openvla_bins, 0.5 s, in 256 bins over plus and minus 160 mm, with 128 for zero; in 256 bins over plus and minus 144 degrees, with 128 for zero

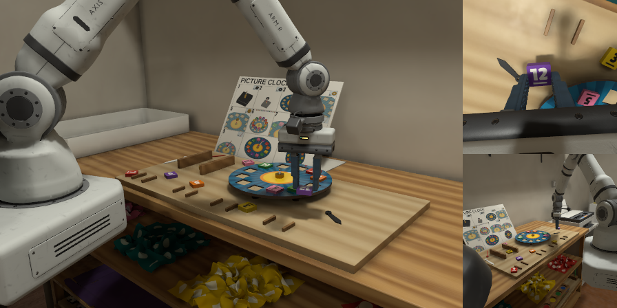R 160 64 889, 3 96 27, -93 -7 35, 31. Base. Camera 1201, -3 -96 -27

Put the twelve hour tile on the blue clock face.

135 109 195 126 83 115 49 128 128 128
